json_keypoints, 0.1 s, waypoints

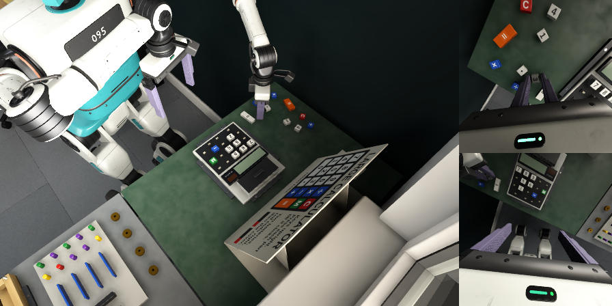R 373 8 254, 0 0 -100, 0 -100 0, 128. L 525 251 18, 0 0 -100, 46 -89 0, 28. Base. Camera 830 -403 905, -30 43 -85, 85 52 -3
{"right": {"points": [372.5, 7.7, 374.4, 372.5, 81.7, 254.4, 372.5, -66.3, 254.4]}, "left": {"points": [525.3, 251.3, 138.5, 536.2, 229.8, 18.5, 514.2, 272.2, 18.4]}, "base": [0.0, 0.0, 0.000]}

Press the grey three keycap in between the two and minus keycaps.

{"left": {"points": [525.0, 251.3, 138.6, 535.7, 229.7, 18.6, 514.3, 272.5, 18.6]}, "base": [-0.1, 0.0, 0.000]}
